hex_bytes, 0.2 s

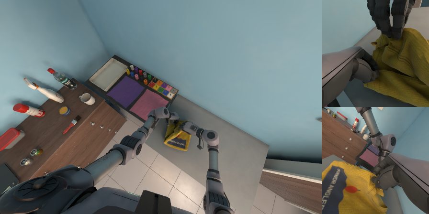R 162 816 135, -28 95 15, -76 -31 57, 0, tips 16 47 121, 22 61 126, 5 59 126, -11 53 122, -29 53 110. L 113 909 201, 2 95 -32, -92 -10 -37, 0, tips 15 -44 122, 21 -57 125, 5 -55 124, -12 -43 56, -28 -41 51. Base. Camera 991, 0 93 36, 100 0 0

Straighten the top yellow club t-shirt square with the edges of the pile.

800800800800800800FFF80080080080080080080080080080080080080080080081A7DB823801835804FFF800800800800800800800800800800800800800800800800800800
